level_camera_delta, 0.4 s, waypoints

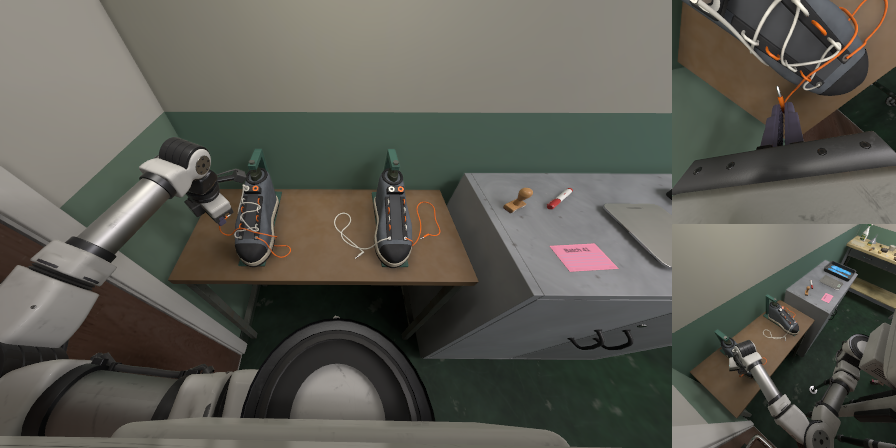R -319 468 399, -16 97 16, 75 22 -63, 5. Base. Camera 603, 0 77 63, 100 0 0

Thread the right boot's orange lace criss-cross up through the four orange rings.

R543509507506557529496
